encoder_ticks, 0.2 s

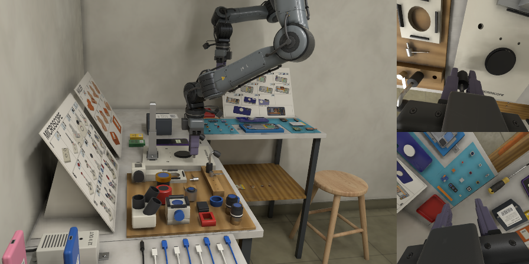R joints 10 53 -38 113 -84 -42 -54, 300 -300 262, 0 0 -100, 0 100 0, 46. L joints -22 12 -9 89 -16 -64 56, 245 241 71, 0 0 -100, 47 -88 0, 21. Torso joints 699. Base. Camera -113 1353 515, 28 -91 -31, -95 -31 5
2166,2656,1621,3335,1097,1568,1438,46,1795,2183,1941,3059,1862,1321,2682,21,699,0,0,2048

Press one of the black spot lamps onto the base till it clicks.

2166,2656,1621,3335,1097,1568,1438,46,1870,2161,1902,3010,1884,1294,2677,0,699,0,0,2048
